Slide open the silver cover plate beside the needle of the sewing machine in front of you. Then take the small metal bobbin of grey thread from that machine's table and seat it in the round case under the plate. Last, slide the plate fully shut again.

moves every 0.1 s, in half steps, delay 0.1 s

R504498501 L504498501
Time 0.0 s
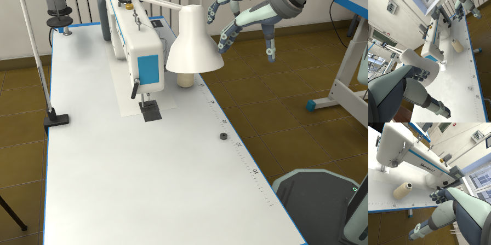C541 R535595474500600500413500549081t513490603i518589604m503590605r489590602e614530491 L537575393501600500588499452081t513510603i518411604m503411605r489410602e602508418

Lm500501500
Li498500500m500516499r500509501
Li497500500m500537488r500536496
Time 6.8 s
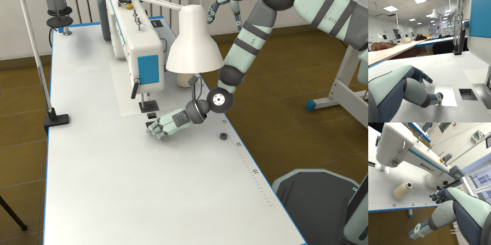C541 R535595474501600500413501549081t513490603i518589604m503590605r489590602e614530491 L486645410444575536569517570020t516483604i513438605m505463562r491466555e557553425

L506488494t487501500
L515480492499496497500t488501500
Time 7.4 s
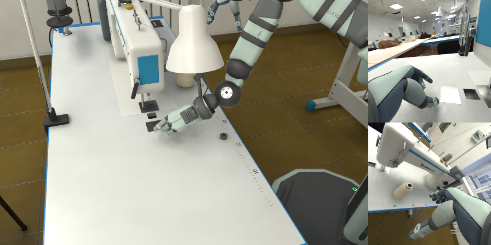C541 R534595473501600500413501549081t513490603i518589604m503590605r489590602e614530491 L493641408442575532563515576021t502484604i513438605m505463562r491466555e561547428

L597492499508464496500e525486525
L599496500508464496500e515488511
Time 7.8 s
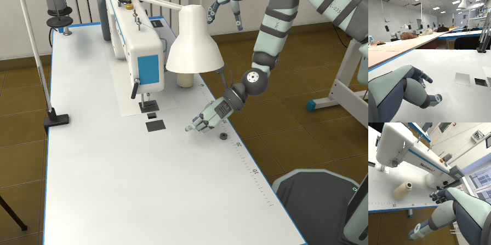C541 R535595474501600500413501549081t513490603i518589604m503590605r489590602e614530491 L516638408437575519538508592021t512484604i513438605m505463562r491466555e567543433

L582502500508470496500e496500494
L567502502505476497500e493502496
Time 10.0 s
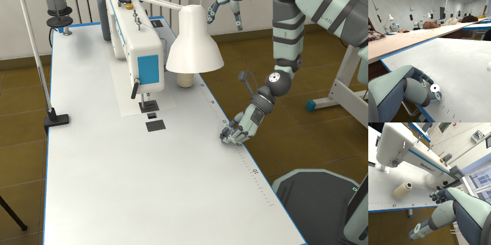C541 R535595474501600500413501549081t513490603i518589604m503590605r489590602e614530491 L534645404435576509516502599011t514478603i514445604m505463560r491466554e563550433

Lt499493499i501507499r500500498
Lt499494499i501506499m500500497r500500498
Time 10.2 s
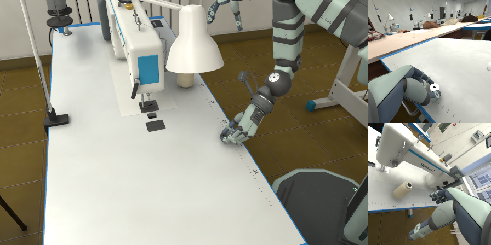C541 R535595474501600500413501549081t513490603i518589604m503590605r489590602e614530491 L534645404435576509516502599008t515475603i514447604m505463558r491466552e563550433

Lt499493498i501507498r500500498
L502492501t499493498m500500497r500500498
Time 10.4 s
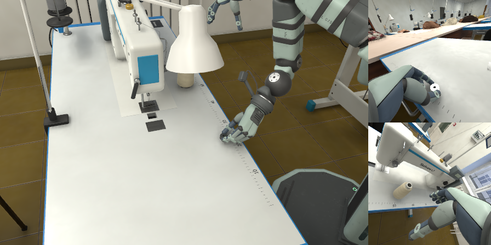C541 R535595474501600500413501549081t513490603i518589604m503590605r489590602e614530491 L534645404435576509516502599008t515475604i514447604m505463557r491466551e563550433

L500484500t499491498i500509498r500499498
L485478508500506500500t500495499i500505499m500500498r500499498
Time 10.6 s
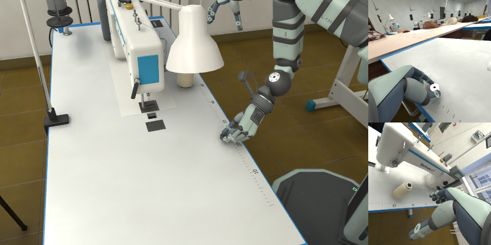C541 R535595474501600500413501549081t513490603i518589604m503590605r489590602e614530491 L534644404436576509516502599008t514475603i514447604m505463556r491466550e564549433

L464478518500516500500t500498500i500502500m500499499
L436482527500524500500m500499500r500499500
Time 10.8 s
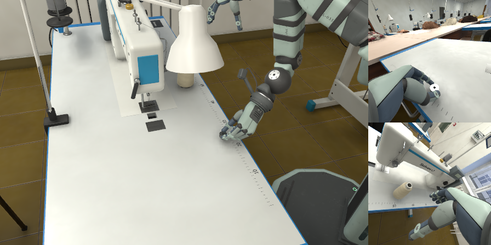C541 R535595474501600500413501549081t513490603i518589604m503590605r489590602e614530491 L532642404436576510517502598008t513475604i513447605m506463554r491465549e564546431

L414488534500530500500m500500501
L406492540500534500500t500496499i500504499m500500502r500500501
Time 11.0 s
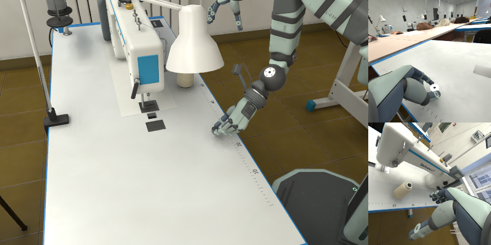C541 R535595474500600500413500549081t513490603i518589604m503590605r489590602e614530491 L526640408437576516526501597009t513476604i513446605m506462554r491465548e563543428

L404496541500536500500t501495499i501505499
L404500539500536500500t501493499i501506499
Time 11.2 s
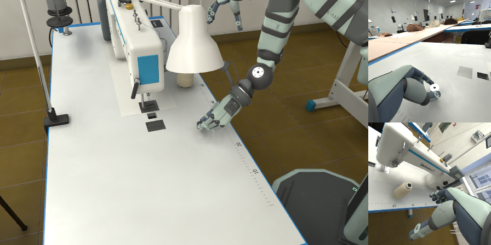C541 R534595474501600500413501549081t513490603i518589604m503590605r489590602e614530491 L515640412440576524538501593009t513476604i513446605m506463555r491465549e561542423

L407502538502536501500t501492498i501507498m500500499r500500499
L416502535502534501500t501492498i501509497m500500498r500499499
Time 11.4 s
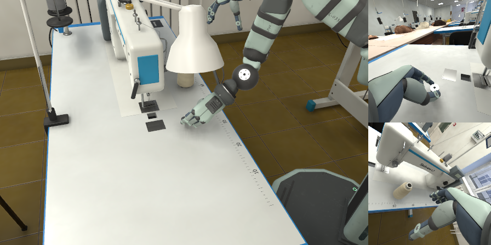C541 R534595474501600500413501549081t513490603i518589604m503590605r489590602e614530491 L504641417444577532550501587008t513475604i513447605m506463555r491465549e559542418

L428502531500528500500t501491498i501510497r500499498
L447502524500522500500
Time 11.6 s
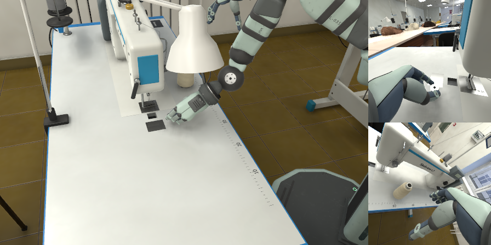C541 R534595474501600500413501549081t513490603i518589604m503590605r489590602e614530491 L495641421448576539560500580008t514475604i513447605m506463554r491465548e557542413

L466502518500514500500t501490497m500500499
L484500509500508500500t501494498i501506498
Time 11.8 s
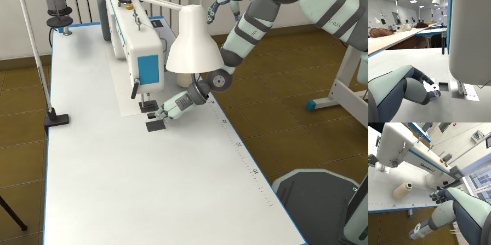C541 R534595474501600500413501549081t513490603i518589604m503590605r489590602e614530491 L488642424452576543567500574008t514475604i513447605m506463554r491464547e556544411

Lt500497499i500503499
Lm500500501r500501501
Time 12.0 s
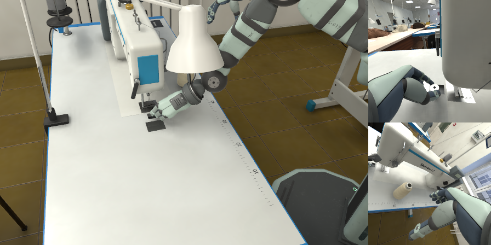C541 R534595474501600500413501549081t513490603i518589604m503590605r489590602e614530491 L486642425454576545569500572008t514475604i513447605m506463553r491464547e555545411

Lm500500502r500501502
Lm500500503
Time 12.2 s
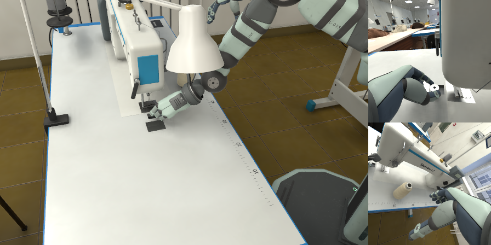C541 R535595474501600500413501549081t513490603i518589604m503590605r489590602e614530491 L486642425454576545570500572008t514476604i513446605m506463553r491465547e555545411

hold
L502500501
hold
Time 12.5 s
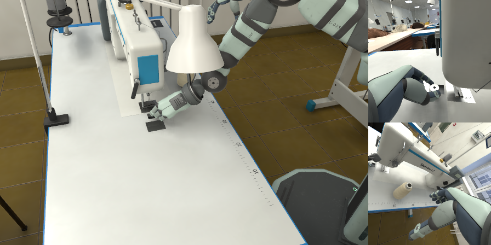C541 R534595474501600500413501549081t513490603i518589604m503590605r489590602e614530491 L486642425454576545570500572008t514475604i513446605m506463556r491465549e555545411

L504498501
L504498501
hold
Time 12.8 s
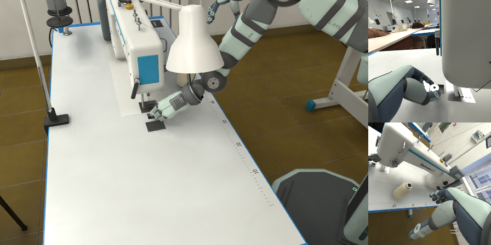C541 R534595474501600500413501549081t513490603i518589604m503590605r489590602e614530491 L486642425454576545569500572008t514475604i513446605m506463556r491465549e555545411

hold
L494504506
L484508509
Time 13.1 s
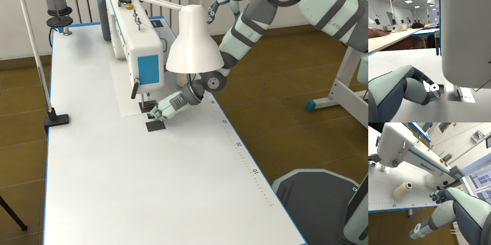C541 R535595474501600500413501549081t513490603i518589604m503590605r489590602e614530491 L486642425454576545570500572008t514475604i513446605m506463556r491465549e555545411

L487510508
L492508504
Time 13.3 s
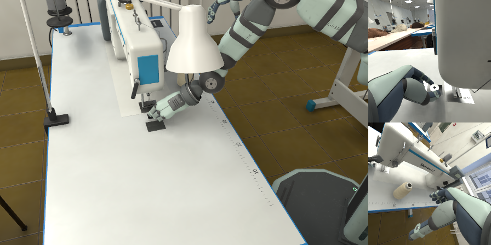C541 R535595474501600500413501549081t513490603i518589604m503590605r489590602e614530491 L484644426454576545569500572008t514475604i513446605m506463556r491465549e554547411

L499508502
L502506501
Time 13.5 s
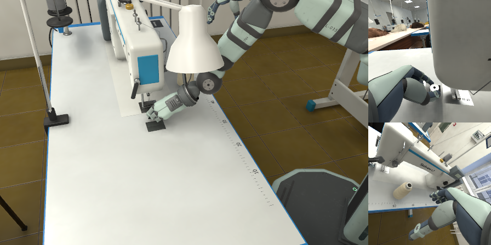C541 R534595474501600500413501549081t513490603i518589604m503590605r489590602e614530491 L483645427454576545570500572008t514475604i513446605m506463556r491465549e554548412

hold
hold
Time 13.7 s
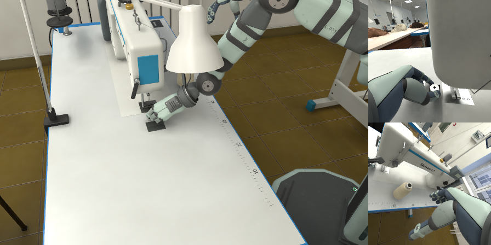C541 R535595474501600500413501549081t513490603i518589604m503590605r489590602e614530491 L483646427454576545569500572008t514475604i513446605m506463556r491465549e554549412

Li501505499r500500501
hold
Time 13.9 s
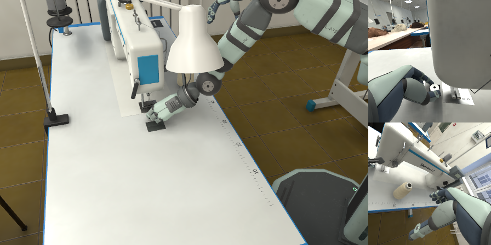C541 R535595474500600500413500549081t513490603i518589604m503590605r489590602e614530491 L483646427454576545569500572008t514475604i513446605m506463556r491465549e554549412

Li501504499
Lt500499500i500501500r500500499
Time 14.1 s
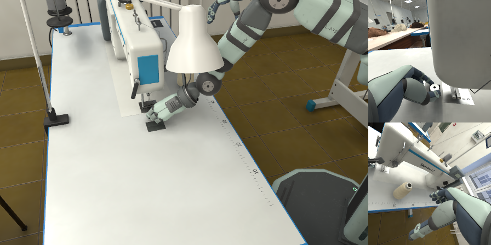C541 R535595474501600500413501549081t513490603i518589604m503590605r489590602e614530491 L483646427454576545569500572008t514475604i513446605m506463556r491465550e554549412

Lt500501500i500499500r500500499
hold
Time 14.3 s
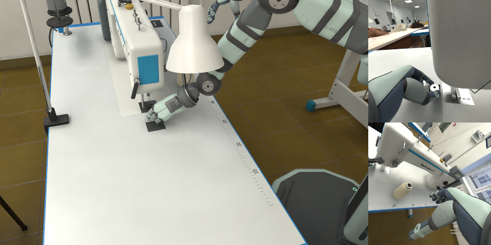C541 R535595474501600500413501549081t513490603i518589604m503590605r489590602e614530491 L483646427454576545569500572009t514476604i513446605m506463556r491465549e554549412

Lt500501500i500499500
L502498501t499502500i499498500
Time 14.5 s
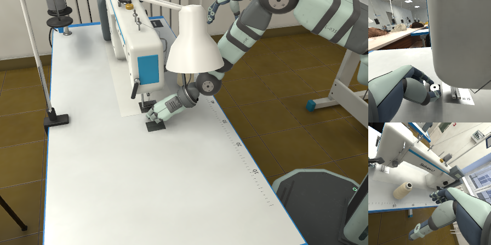C541 R535595474501600500413501549081t513490603i518589604m503590605r489590602e614530491 L483646427454576545569500572010t515476604i513445605m506463556r491465549e554549412

hold
L502492501t499505500i499494500
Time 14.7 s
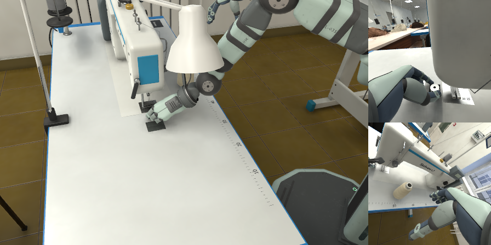C541 R535595474501600500413501549081t513490603i518589604m503590605r489590602e614530491 L483646427454576545569500572011t515477604i513445605m506463556r491465549e554549412

L503484499499500502500t499507500i500492500m500500502r500501503
L506480483496500505500t499505500i500492500r500501504
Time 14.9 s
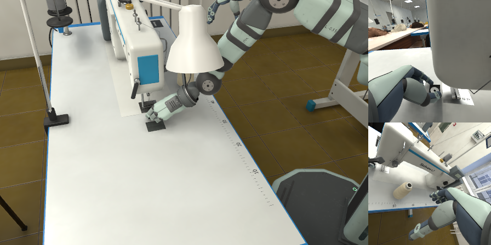C541 R534595474501600500413501549081t513490603i518589604m503590605r489590602e614530491 L483645427453576545569500572017t514481604i512440605m506463556r492465549e554548412

L510480465492500510500i500497500m500500504r500501505
L513486449489500515500m500501504r500500504
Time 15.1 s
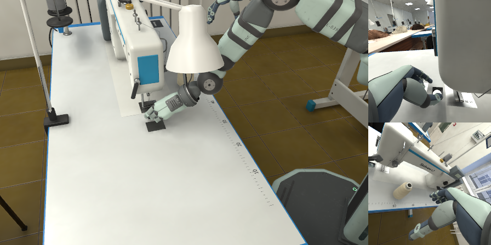C541 R534595474501600500413501549081t513490603i518589604m503590605r489590602e614530491 L483643424452576543570503572020t514483604i512437605m506463558r492466552e554547411

L516492440486500516500i500501500m500501504
L515498450487500513500
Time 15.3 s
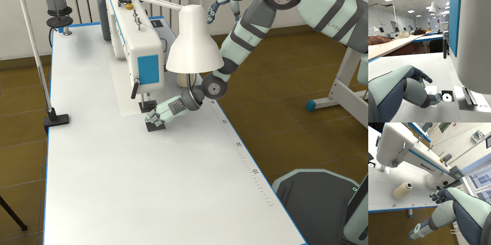C541 R535595474501600500413501549081t513490603i518589604m503590605r489590602e614530491 L484642418447575540569511571020t513483604i512437605m506463561r492466555e554546410

L510502465493500508500
L505502485496500505500
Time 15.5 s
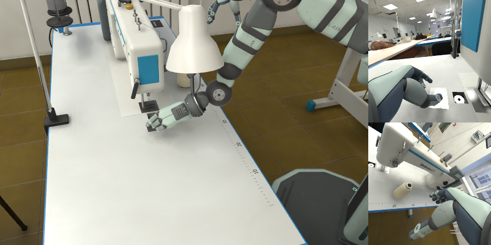C541 R535595473501600500413501549081t513490603i518589604m503590605r489590602e614530491 L485642413444574537569516571020t513483604i512438605m506464562r492466555e554547410

L504500495
hold
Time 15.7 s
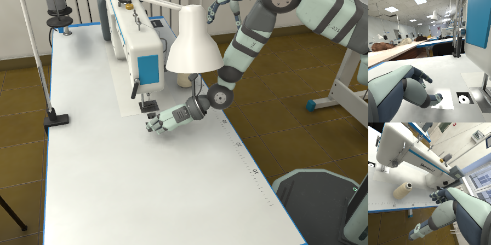C541 R534595474501600500413501549081t513490603i518589604m503590605r489590602e614530491 L485642411443574536569518570020t513483604i512438605m506464562r492466555e553548409

hold
L503504499
L503512497t499500500
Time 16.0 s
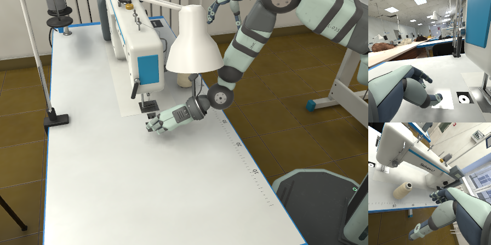C541 R535595474501600500413501549081t513490603i518589604m503590605r489590602e614530491 L486642411443574536569518570020t513483604i512438605m506464562r492466555e553548410

L503516499
L501516503
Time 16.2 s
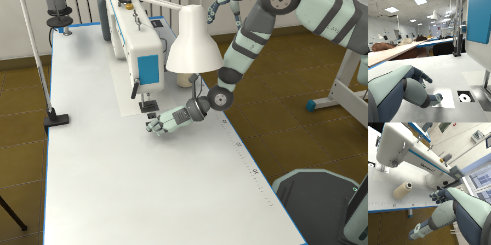C541 R535595474501600500413501549081t513490603i518589604m503590605r489590602e614530491 L486644411443574536569518571020t513483604i512438605m506464562r492466555e553550410

L500512513
L497508522
